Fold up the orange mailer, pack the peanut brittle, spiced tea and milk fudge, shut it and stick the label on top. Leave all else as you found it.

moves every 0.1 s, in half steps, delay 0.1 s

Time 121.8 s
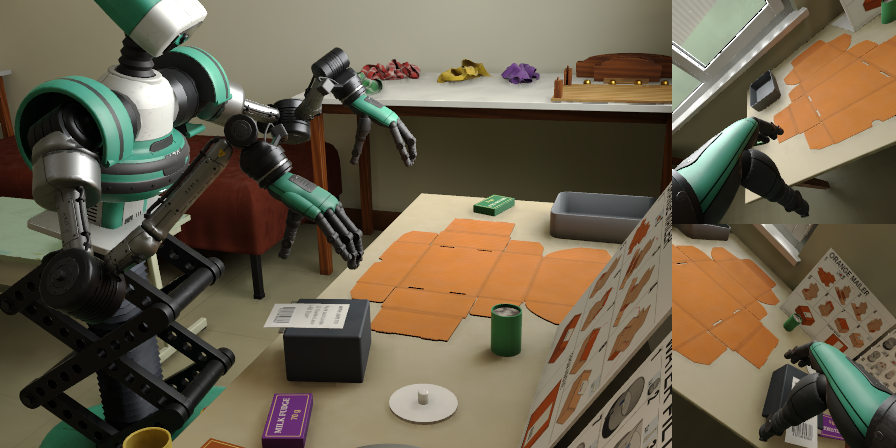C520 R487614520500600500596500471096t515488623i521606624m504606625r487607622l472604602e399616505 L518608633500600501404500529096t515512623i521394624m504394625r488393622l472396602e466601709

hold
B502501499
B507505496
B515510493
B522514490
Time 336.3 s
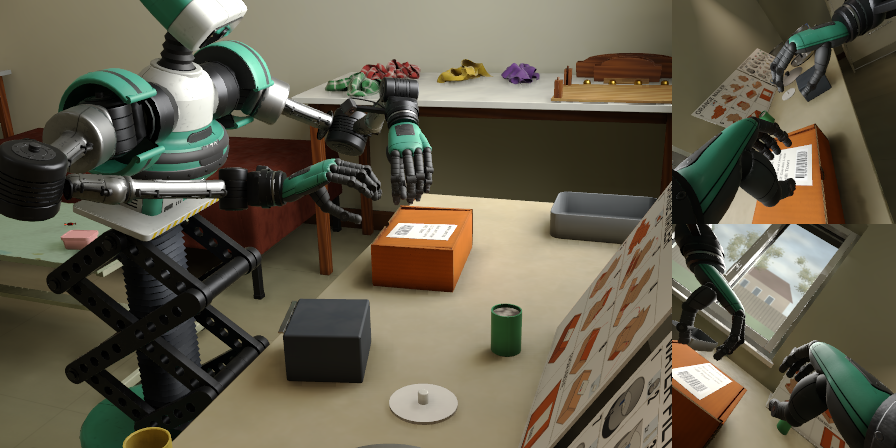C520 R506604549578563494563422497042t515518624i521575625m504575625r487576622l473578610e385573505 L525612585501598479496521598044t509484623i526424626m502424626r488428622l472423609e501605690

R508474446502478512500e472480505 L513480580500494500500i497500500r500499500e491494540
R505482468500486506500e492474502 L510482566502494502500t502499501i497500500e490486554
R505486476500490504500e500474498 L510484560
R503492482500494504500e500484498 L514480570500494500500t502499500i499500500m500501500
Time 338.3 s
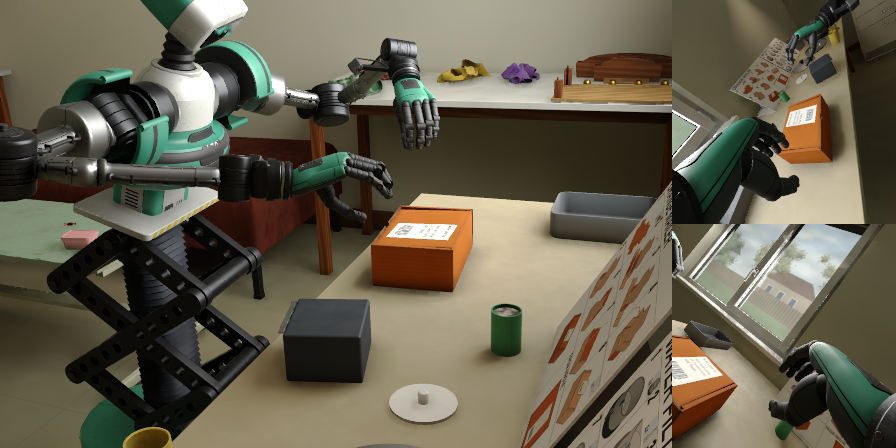C520 R508599536570571508570429508042t515518624i521575625m504575625r487576622l473578610e377567507 L533599629504598480484521597043t515482625i521424625m504424625r487424622l472422609e490595724

done
